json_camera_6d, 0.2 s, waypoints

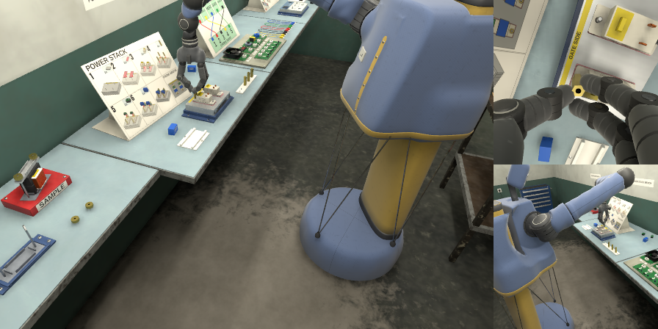R -218 -318 1413, -2 78 63, 100 6 -5, 0, tips 0 -13 176, 15 14 179, -15 3 175. Base. Camera 1579, 3 -77 -63
{"arm": {"position": [-0.218, -0.318, 1.413], "rotation": [0.074, -0.629, 0.774, 0.997, 0.062, -0.045], "gripper": 0.000, "thumb": [0.000, -0.013, 0.176], "index": [0.015, 0.014, 0.179], "middle": [-0.015, 0.003, 0.175]}, "base": [0.000, 0.000, 0.000]}

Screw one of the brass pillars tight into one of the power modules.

{"arm": {"position": [-0.222, -0.318, 1.414], "rotation": [0.504, -0.539, 0.675, 0.864, 0.332, -0.380], "gripper": 0.000, "thumb": [0.000, -0.006, 0.173], "index": [0.015, 0.001, 0.174], "middle": [-0.015, 0.003, 0.175]}, "base": [0.000, 0.000, 0.000]}
